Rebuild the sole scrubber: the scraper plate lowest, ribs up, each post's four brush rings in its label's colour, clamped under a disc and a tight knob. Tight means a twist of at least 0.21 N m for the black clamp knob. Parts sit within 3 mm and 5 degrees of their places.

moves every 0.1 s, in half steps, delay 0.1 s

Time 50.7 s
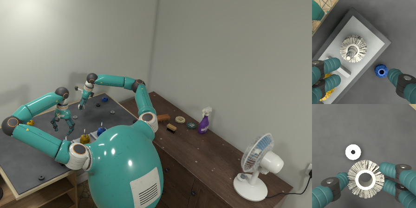C534 R409806670469595500500500600036t500474645i512526646m488527646e500757677 L396787588497599490405500530058t500538645i512463646m488463646e359742533

R506472382498474500500e483484492 L408532582495582505500e501514539
R504472382498472500500e476480488 L408540582496582507500e501524541
R504474382498472500500 L408546580498582508500e499536543
R504472382500472500500t500508498i500494499m500493499 L407546577501582506500e500532537
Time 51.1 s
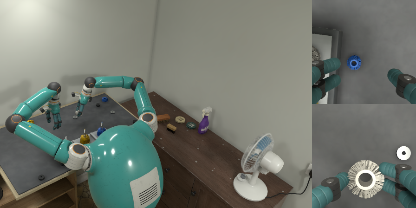C534 R410801647470595494482500598036t500474645i512526646m488527647e497754675 L378793603490599490433501574058t500538645i512463646m488463646e359746540

R506474382500474500500m500493498 L407546577500582508500
R506472382498474500500 L408544580500584508500
R506474382498474500500 L408546580502584509500
R504472382498472500500 L406546579504582509500
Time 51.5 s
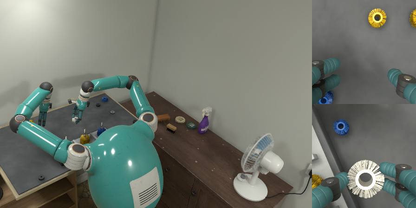C534 R411795621471595489462500593037t500474645i512527646m488528647e488750670 L358802620483598497489501599058t500538645i512463646m488463646e360753548

R504474382500472500500 L407544577504582509500
R505474388500474500500e443474452 L410544574504580509500
R504478409498480500500e458472458 L427542561505566507500
R503484433498486500500e467484466 L447536545505546505500
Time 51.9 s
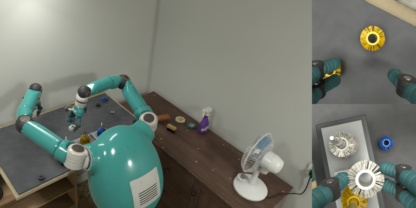C534 R412788592475595483443500582037t500474645i512527646m488528646e473743658 L336813639482598511554500584058t500538645i512463646m488463646e363763561

R502492464500492500500e480496481 L472520524503524505500
R502498490498496500500e497500497 L490508508
Re503500503 L500500502502502502500
hold
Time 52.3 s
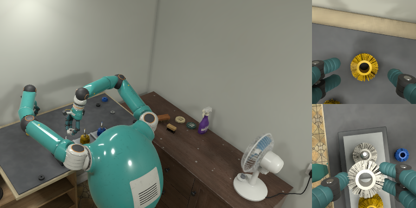C534 R413787586476595480438501579037t500474645i512527646m488528646e470742656 L331817643482597516566500575058t500538645i512463646m488463646e365765563

hold
hold
R500500500 L500500502
R490502492 L500510502t500498500i500501500m500501500
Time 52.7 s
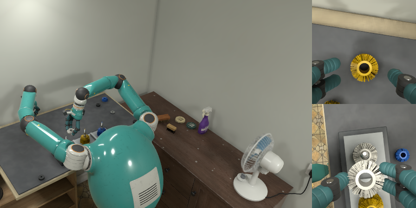C534 R413787586476595480438501579037t500474645i512527646m488528646e470742656 L331817643482597516567500575058t500538645i512463646m488463646e364765563

R474506480 L502530502t500494500i500505500m500504500
R467510474 L502542500t500500501i500501500m500500501
R474516480502500500500 L500540500t500496500i500504500m500504500
R484524488 L500530500t500497500i500503500
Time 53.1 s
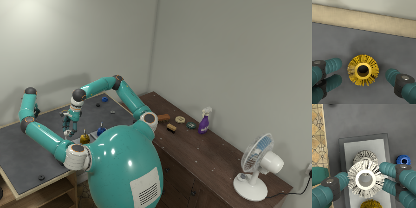C534 R407788582476595480438501579037t500474645i512527646m488528646e465743652 L331823643482597516567500574053t500536645i512465646m488465646e364768563

R495534495 L502518500t500489500i500511500m500511500
R500540500 L500510500t500497500i500502500m500502500
R500540500 Lt500492498i500506499m500506499
R500540498 Lt500496500i500505500m500504500
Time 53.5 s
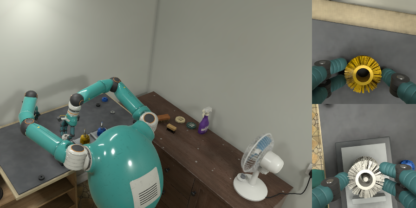C534 R406795581476595481438500579037t500474645i512527646m488528646e464746652 L331827643482597516567500575040t500529645i512472646m488471646e364770563

R500540500 Li500504500
R500534502 Lt500500501i500501500m500500501
R500526500 Lt500494498i500503499m500503499
R500514500 Lt500489496i500507498m500507498
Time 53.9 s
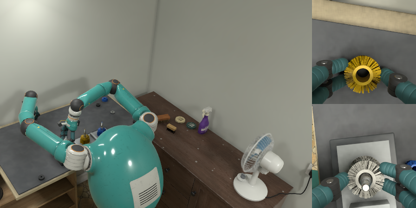C534 R406803581476595481438500579037t500474645i512527646m488528646e463750653 L331827643482597516567500575038t500527646i512473647m488472646e364770563

Lt500488496i500509498m500509498
Rt500509497i500492498m500492498 Lt500488497i500511498m500510498
Rt500511497i500491498m500491498
Rt500512497i500490498m500490498 Lm500510498
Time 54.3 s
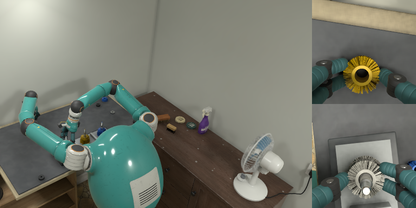C534 R406805581476595481438500579036t500474645i512527646m488528646e463751653 L331827643482597516567500575035t500525645i512473646m488472646e364770563

Rt500506499i500495499m500495499 L500490500
Rt500499500i500501500m500500501 L502472500500502500500
R500500500t500498500i500502500m500502500 L509460496502506500500
Rt500497500i500503500m500503500 L521460486500512500500t500492498i500507498m500506499
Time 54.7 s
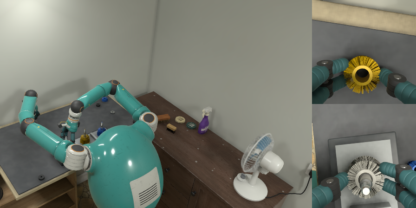C534 R406805581476595481438500579038t500473645i512527646m488528647e463751653 L332823643482597516568500574035t500526645i512474647m488473646e364767562

R500484500t500499500i500501500m500501500 L533464479500522500500
R500456500t500499500i500502500m500502500 L545466475500530500500
R503434503500506500500t500495500i500504500m500503500 L558470468500536500500
R511426507500516500500 L568472462500542498500t500491497
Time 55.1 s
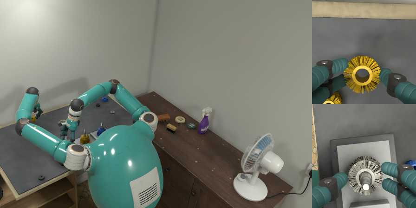C534 R406800581476595481438500579042t500471645i512529647m488530647e463749652 L338816639484597519578500563036t500526645i512473647m488473646e360764555

R525436516500534500500e532444503 L573474457498546498500t500490497i500508498m500507498
R543460526500558502500t500498500i500502500 L575474457498548500500t500489497i500509498m500509499
R556480533500576502500 L577474460500548500500t500488496i500510497m500510498
R561490538500586500500 L577474460500548498500e493480459
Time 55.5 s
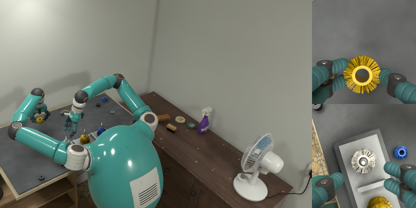C534 R412787584471595488461500592049t500466645i512533646m488533646e470737653 L354810631491597523594501533035t500526645i512473647m488473646e356761544

R563494539500590500500 L575476459498548498500e495482466
R563498539500590500500 L575474459498548500500
R563502539500590500500 L575476459498548500500
R561500540502592500500e533452483 L575474459498548500500
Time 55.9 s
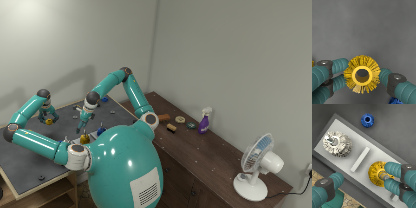C534 R427786594470595511535500594050t500466645i512533646m488533646e482724653 L374803621501597524600501492035t500526645i512474646m488473647e355757535

R561500538502592500500e533454481 L575474459498548498500
R561500538502590500500e532462485 L575474459500546498500
R561500540502590500500e529472488 L575476459500546500500
R559498540502590500500e532474493 L575472459500548500500
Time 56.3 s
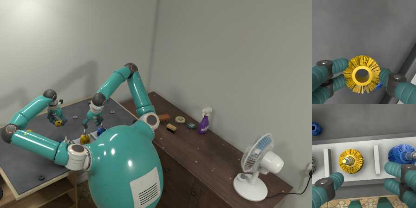C534 R440786602481594527582500557050t500466645i512533646m488533646e487717650 L388799613509597523592500462035t500526645i512474646m488473647e355755532

R560502542500592500500e533480497 L575474459498548500500
R560502542502592500500e536484504 L574474461498546500500
R560504542502590498500e539492511 L574476463498546498500t500490497i500508498m500508498
R560504542500590498500e537512527 L568478464498544498500t500491498i500507499m500507499
